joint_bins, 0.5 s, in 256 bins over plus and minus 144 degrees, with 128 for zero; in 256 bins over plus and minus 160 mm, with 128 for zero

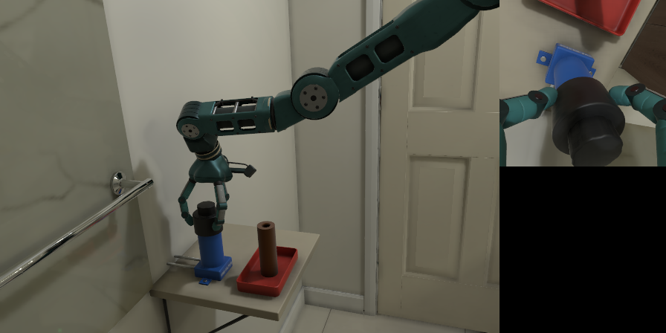R joints -9 51 36 -24 -94 -74, 618 80 138, 3 26 -97, 12 96 26, 60, tips 0 -37 151, 34 19 152, -34 20 152. Torso joints 844. Base. Camera 124 935 618, 38 -86 -34, -92 -38 -8

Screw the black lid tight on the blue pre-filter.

128 130 125 145 116 181 78 128 128 128 128 128 128 128 128 128 128 128 128 128
